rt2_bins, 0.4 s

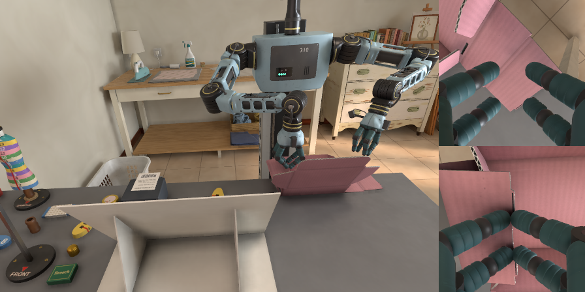R 475 -91 843, -1 -4 -100, 2 100 -4, 0, tips 18 -9 125, 19 7 125, -19 8 126, -19 -6 125. L 430 182 854, 25 -33 -91, -59 70 -41, 21, tips 18 19 130, 19 -18 130, -19 -18 130, -19 18 130. Base. Camera 1236 -294 1332, -88 -3 -47, 0 100 -6

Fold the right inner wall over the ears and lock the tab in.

0 128 128 128 128 128 128 135 128 111 130 128 145 130 128 147 130 128 109 131 128 128 128 128 128 128 194 127 128 128 128 129 128 128 128 128 128 127 128 128 128 128
